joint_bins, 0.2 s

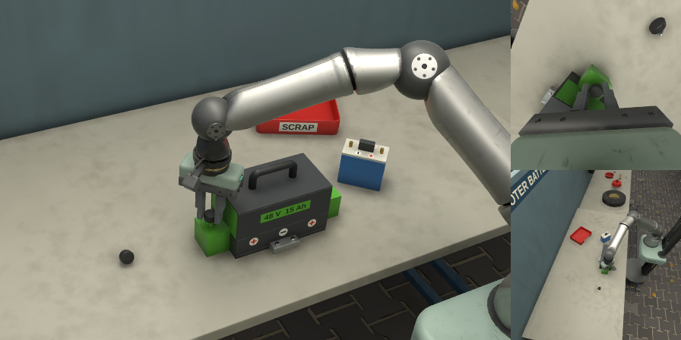R joints -18 53 52 77 -43 69 -64, 464 448 927, 0 0 -100, 69 72 0, 24. Torso joints 494. Camera -519 916 1918, 68 -39 -63, -45 -89 6

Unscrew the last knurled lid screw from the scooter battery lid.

128 128 128 128 128 128 124 91 128
